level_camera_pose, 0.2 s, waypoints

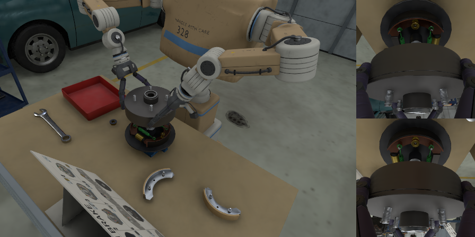R -116 548 746, 39 87 -31, 63 -1 77, 126, tips 0 -77 145, 0 78 145. L -4 548 656, -39 87 32, -62 1 -78, 126, tips 0 76 145, 0 -76 145. Base. Camera 744, 5 65 76, 100 -8 0
R471637436539587469563499577126t500500500i500500500 L499637414461587532438501422126t500500500i500500500 B500500500

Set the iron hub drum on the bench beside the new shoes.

R474634434541585467562500578123t500546506i500431503 L496634417459585533437500422121t500454506i500568502
